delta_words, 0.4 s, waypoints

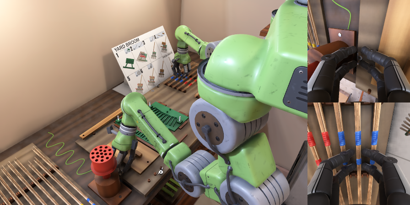R 149 707 1206, 0 100 0, -77 0 63, 12, tips 18 -15 147, 18 14 146, -18 13 146, -18 -13 146. L -141 710 545, -26 91 -33, 55 42 72, 9, tips 18 12 147, 18 -12 147, -18 -11 147, -18 11 147. Base. Camera 748, -1 60 80, 100 2 0

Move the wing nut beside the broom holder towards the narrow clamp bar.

R down 2 near 1 tipaway 0 open 2t500500500i500502500m500502500r500497501 L down 2 near 1 tipaway 0 close 9t500494500i500506500m500506500r500494500 B500500500
